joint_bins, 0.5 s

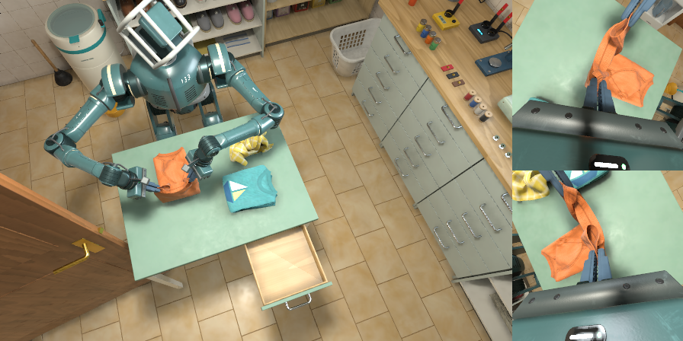R joints 86 50 -72 98 -72 82 -30, 481 -149 980, 3 49 -87, 98 -18 -7, 4. L joints 86 27 -72 98 -87 77 -1, 471 -10 981, 9 -49 -87, -95 -31 8, 4. Torso joints 315. Base. Camera 1015 108 2184, -39 10 -92, 26 97 0

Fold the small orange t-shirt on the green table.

126 162 130 184 143 121 139 0 124 138 131 180 129 124 160 0 127 128 128 128
